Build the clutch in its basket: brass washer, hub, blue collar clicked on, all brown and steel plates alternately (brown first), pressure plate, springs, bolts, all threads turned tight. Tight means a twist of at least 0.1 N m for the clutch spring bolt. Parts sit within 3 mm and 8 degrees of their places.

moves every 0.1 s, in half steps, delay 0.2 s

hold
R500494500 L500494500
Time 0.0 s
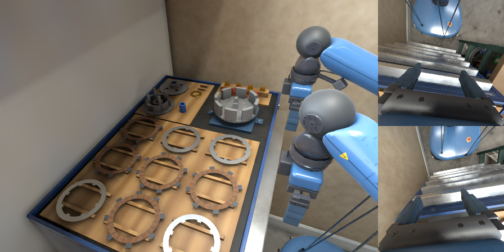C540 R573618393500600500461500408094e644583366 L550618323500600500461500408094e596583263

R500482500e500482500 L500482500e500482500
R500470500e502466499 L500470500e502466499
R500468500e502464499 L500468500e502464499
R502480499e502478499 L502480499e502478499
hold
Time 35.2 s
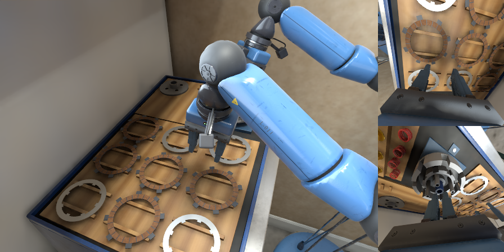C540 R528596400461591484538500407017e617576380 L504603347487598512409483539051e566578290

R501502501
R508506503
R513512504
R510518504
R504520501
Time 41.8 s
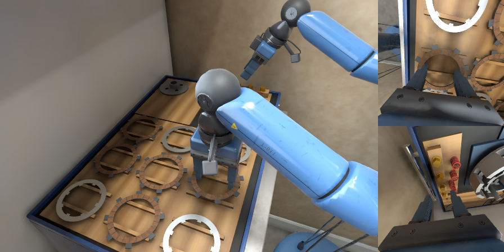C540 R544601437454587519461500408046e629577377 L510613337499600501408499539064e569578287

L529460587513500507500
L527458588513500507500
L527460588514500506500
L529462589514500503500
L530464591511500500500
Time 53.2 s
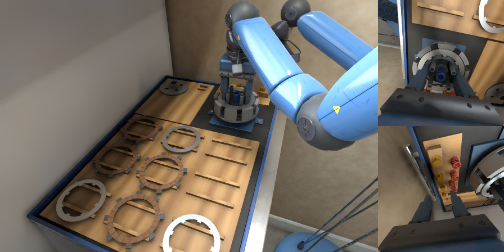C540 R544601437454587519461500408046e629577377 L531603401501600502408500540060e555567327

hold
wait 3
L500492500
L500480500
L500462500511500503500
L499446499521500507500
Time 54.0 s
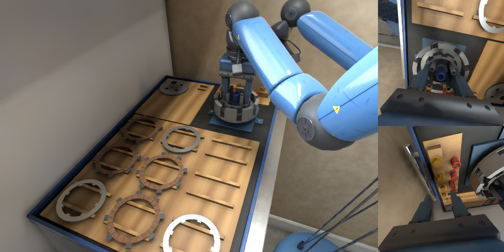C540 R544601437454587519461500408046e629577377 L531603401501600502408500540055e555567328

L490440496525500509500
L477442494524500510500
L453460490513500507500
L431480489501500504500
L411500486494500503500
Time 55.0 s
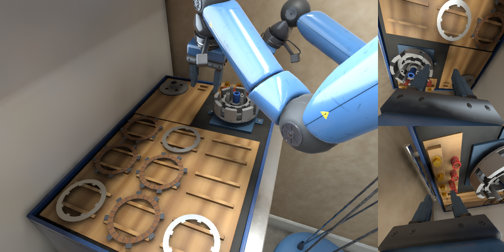C540 R544602437454587519461500408046e629577377 L504590397493599514409488539055e546566326

L401546482487498493500
L403546483489500494500
L405546483
L410544485497500500500
L425538486
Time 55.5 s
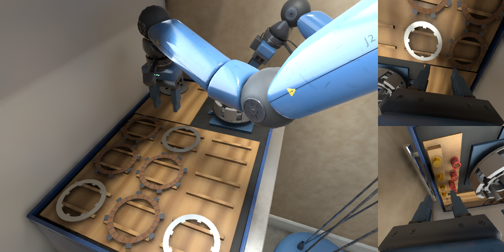C540 R544601437454587519461500408046e629577377 L477602392500600501408500539052e529555332

L445528489
L468520495
L484510498
L496504501
L500502500
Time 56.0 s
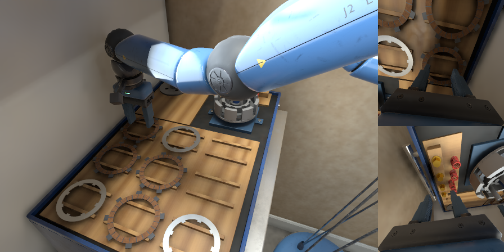C540 R544601437454587519461500408046e629577377 L459612388501600500408501539052e517544335

hold
L500500500
hold
hold
hold
L503508500
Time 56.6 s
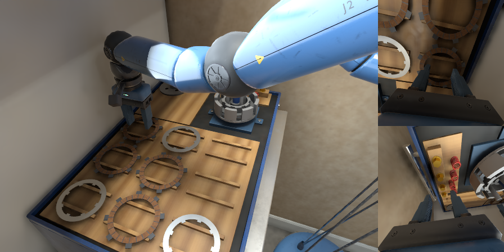C540 R544601437454587519461500408046e629577377 L458613388500600500408500539052e516543335

L503518500
L503522500
L500518500500500500514
L500510500
hold
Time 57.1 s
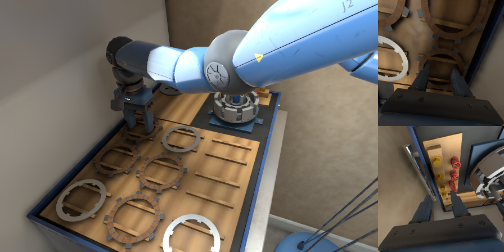C540 R544601437454587519461500408046e629577377 L458617388500600500408501539052e516543335

hold
hold
hold
L501492501
L504484501
L520476503
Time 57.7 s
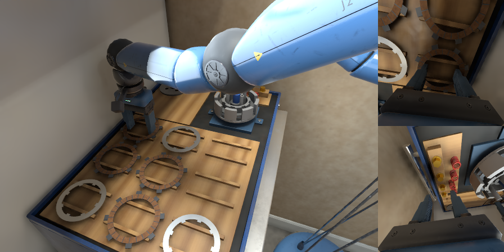C540 R544601437454587519461500408046e629577377 L458617388500600500408500539063e516542336

L537468506
L559462509
L576458512
L592456517
L599454518500500500500
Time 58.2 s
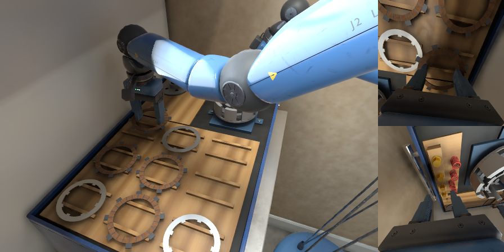C540 R544602437454587519461500408046e629577377 L468609390500600500408500539063e523550333

L602454518504500504500
L602456518508500506500
L602456515511500506500
L603458517514500506500
L604464518516500504500
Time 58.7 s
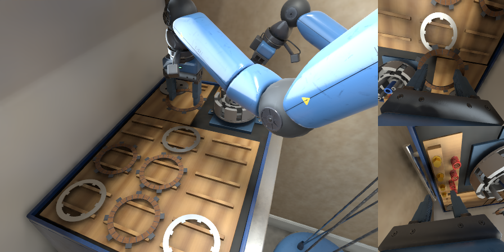C540 R544602437454587519461500408046e629577377 L495597395496600505408495539063e539561330

L604472521514500503500
L597486520513500502500
L586502517510500499500
L565520512500500497500
L544532508489502494500
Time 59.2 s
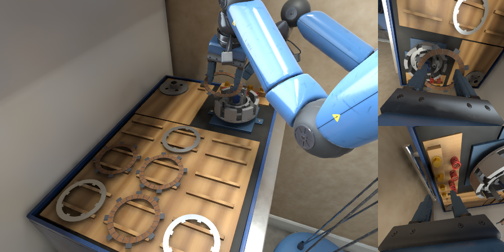C540 R544601437454587519461500408046e629577377 L522589400492598518408486538063e553568324

L521540504485502493500
L508542503486500494500
L503532500486500494500
L501518499487500496500
L500508500490500496500
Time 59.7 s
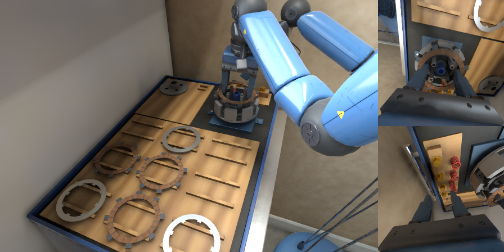C540 R544602437454587519461500408046e629577377 L531599401497600507408494539063e556568325

L501504499492500497500
L500500500
hold
hold
hold
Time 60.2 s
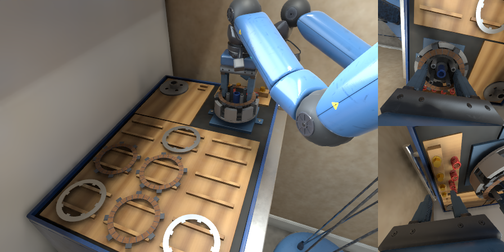C540 R544602437454587519461500408046e629577377 L531601401500600500408500539063e555566329

hold
L500504500499500499500
L500510500
L500510500
L500510500
L500506500
hold
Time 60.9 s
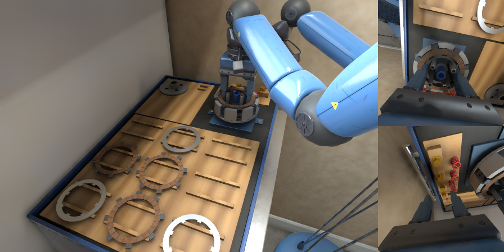C540 R544601437454587519461500408046e629577377 L531603402500600499408500539063e555566329

hold
L501498499500500500493
hold
L500500500
L500500500500500500504
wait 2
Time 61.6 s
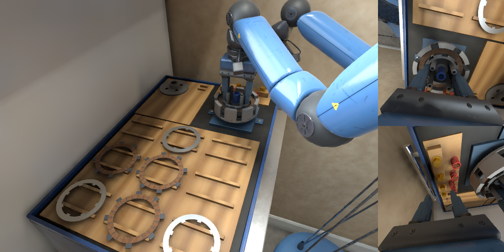C540 R544601437454587519461500408046e629577377 L531604401500600499408500539056e555566329

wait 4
L500492500
L500484500503500500500
L500466500511500503500
L499452499521500507500
L494442494525500509500
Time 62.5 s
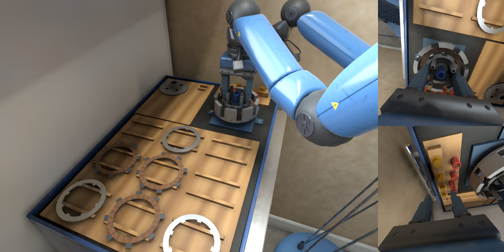C540 R544601437454587519461500408046e629577377 L531602402500600500408500539057e555566329

L486444489524498510500
L471460481517498509500
L456480473510500507500
L442506467500500503500
L434528461493500501500
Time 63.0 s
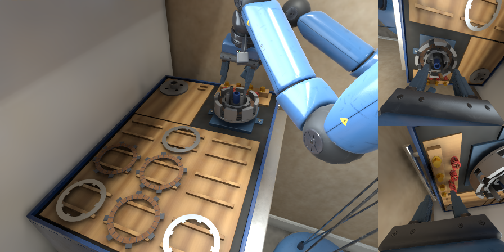C540 R544601437454587519461500408046e629577377 L527588399492598520408485537057e556570322

L433544460487500498500
L434554458484500496500
L431556455486500494500
L430554454486500494494
L430550454486500494500
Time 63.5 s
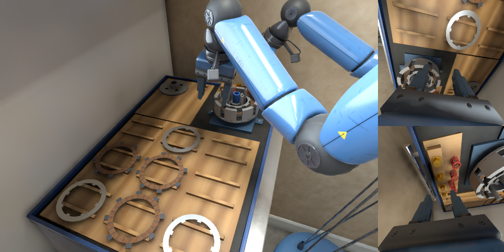C540 R544601437454587519461500408046e629577377 L510597389493599513408488538057e551571318

L434544458487498493500
L445536467490498496500
L459526475494500497500
L478518486496500499500
L490508493
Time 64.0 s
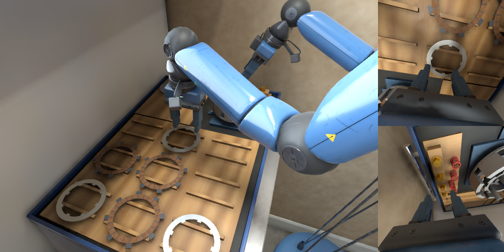C540 R544601437454587519461500408046e629577377 L492610377499600502408499538051e543569317

L497502497
L499502499
hold
hold
hold
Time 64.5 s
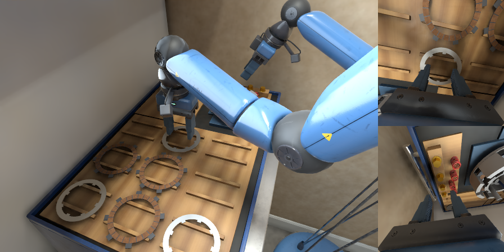C540 R544601437454587519461500408046e629577377 L489613375500600500408500538051e542568317

hold
hold
L503508500500502500500
L503516500
L501520499
L500518500501500499512
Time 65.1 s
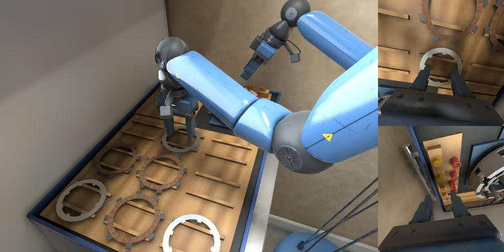C540 R544601437454587519461500408046e629577377 L489614375500600500408500539051e542568317

L500512500
hold
hold
hold
hold
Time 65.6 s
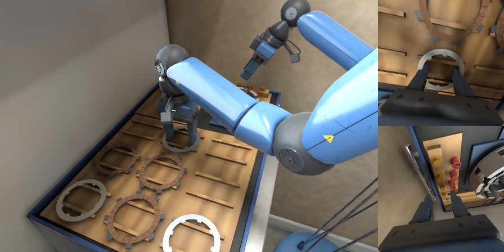C540 R544601437454587519461500408046e629577377 L489617375501600500408500539060e542568317

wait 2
L501492501
L504484501
L513472507
L525462514
L538448524
L551438532501500501500
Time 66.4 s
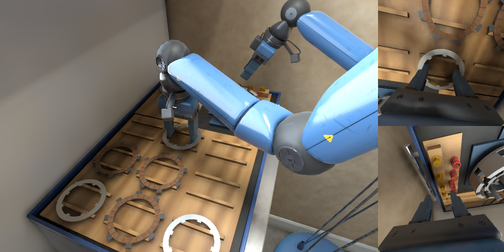C540 R544601437454587519461500408046e629577377 L490614376500600500408500539060e542568317

L559434537513500510500
L565434540524500516500
L570442540524500513500
L573450543518502507500
L577464548511502500500
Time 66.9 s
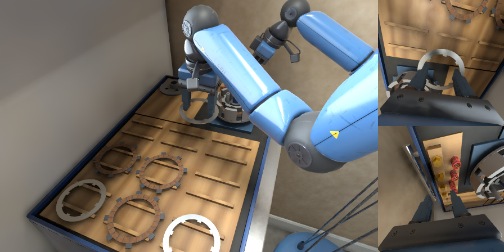C540 R544602437454587519461500408046e629577377 L504598385493599510408490539060e549570318

L577478550506500497500
L569494545501500496500
L559506537500500494500
L542522526494500494500
L525534514489502494500
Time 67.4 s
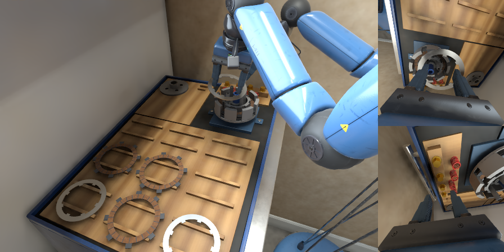C540 R544601437454587519461500408046e629577377 L524590397492598519409485538060e556570321

L511540506486502494500
L503538503486500494500
L501528501487500496500
L500514500487500496500
L500506500490500496500
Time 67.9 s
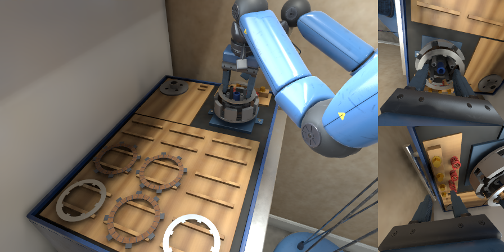C540 R544601437454587519461500408046e629577377 L531599401497600509408493539060e556568325

L501502499492500497500
L501500499
hold
hold
hold
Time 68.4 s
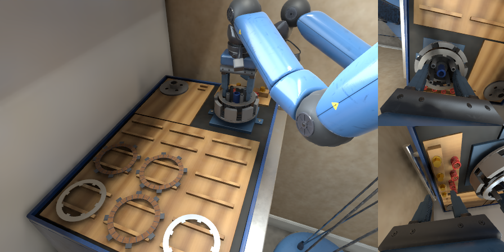C540 R544601437454587519461500408046e629577377 L531601402500600500408500540060e555566329

hold
L500504500
L499510501
L500512500
L500510500
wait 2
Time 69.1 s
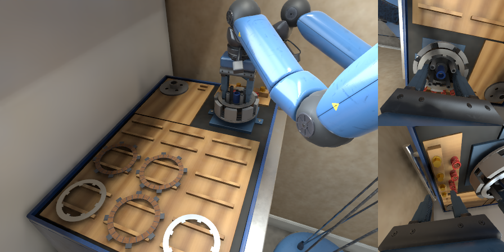C540 R544601437454587519461500408046e629577377 L531603402500600500408500540060e555566329

L500500500499498499495
hold
L500498500500500500500
hold
hold
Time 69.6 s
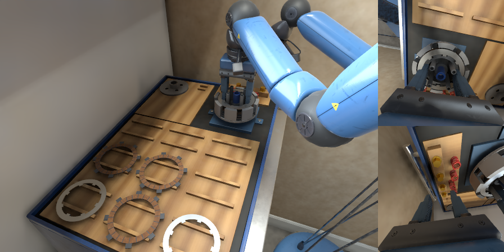C540 R544601437454587519461500408046e629577377 L531604402500600500408500539057e555566329

hold
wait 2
L500494500
L500484500503500500500
L500464500511500503500
L500450497521500507500
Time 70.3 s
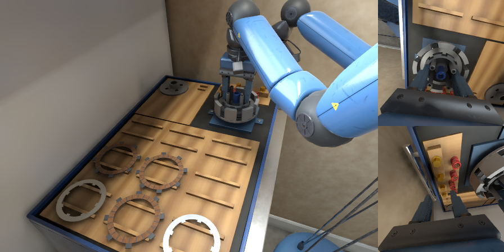C540 R544601437454587519461500408046e629577377 L531603402500600500408500539055e555566329

L496442493525500509500
L489442486525500509500
L475456474517500509500
L461478460510500507500
L447500446503500506500
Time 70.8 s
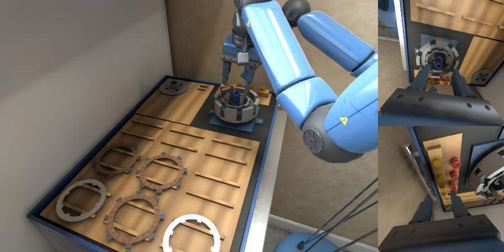C540 R544601437454587519461500408046e629577377 L529589399493598520409486538055e557569323

L439514437499498504497
L434524433494498503500
L433532428490500501500
L433536428489500500500
L434538430489498500500
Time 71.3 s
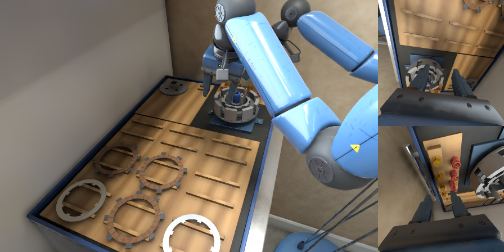C540 R544601437454587519461500408046e629577377 L513591383489597520409482537055e555573313

L433538431487498498500
L434538430486500494500
L434538430486500491500
L433538431486500491500
L436534434487500490500
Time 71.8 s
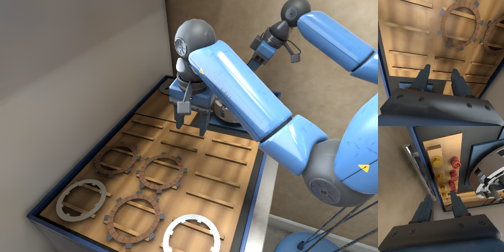C540 R544601437454587519461500408046e629577377 L495602364493599509408490539052e551574306

L440532438492500491500
L454528450496498496500
L466522463497498500500
L480516480
L492508491
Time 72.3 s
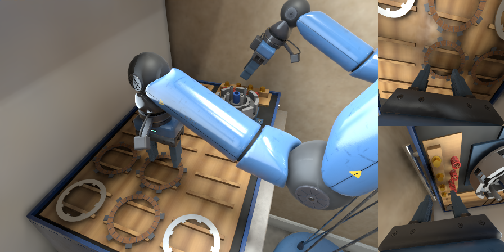C540 R544602437454587519461500408046e629577377 L479611348501600501408500539052e544572305

L497504497
hold
hold
hold
hold
hold
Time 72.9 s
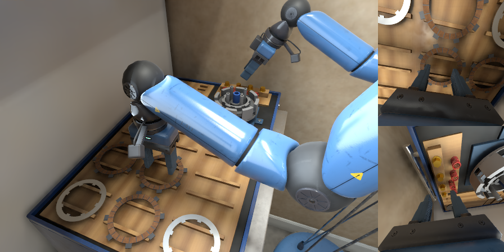C540 R544601437454587519461500408046e629577377 L477613346500600500408500539052e543572304

hold
L500508500500502500500
L500518500
L500520500
L500518500500500500514
L500510500
hold
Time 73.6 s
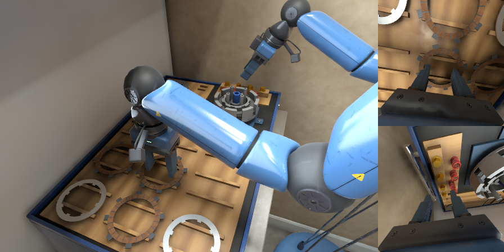C540 R544601437454587519461500408046e629577377 L477616346500600500408500539052e543572304

hold
hold
hold
hold
hold
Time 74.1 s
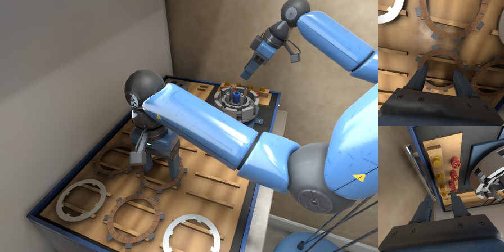C540 R544601437454587519461500408046e629577377 L477617346500600500408500539063e544572303

L500494500
L503486503
L510478510
L520472520
L535466536
L548462549
L557460559506500506500
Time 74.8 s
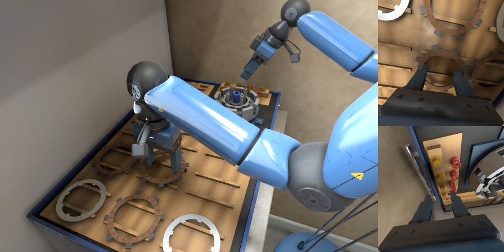C540 R544601437454587519461500408046e629577377 L479613348500600500408500539063e544572304

L563460564511500511500
L567460566514500511500
L567458566514500509500
L564458566513500504500
L564462566511500503500
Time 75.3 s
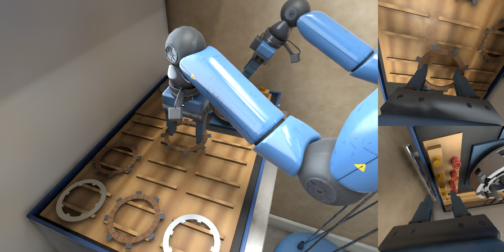C540 R544602437454587519461500408046e629577377 L495602364493600507408491539063e550574307

L564466569510500502500
L567470572510500499500
L568476573509502497500
L568486570504502496500
L563494564500500494500
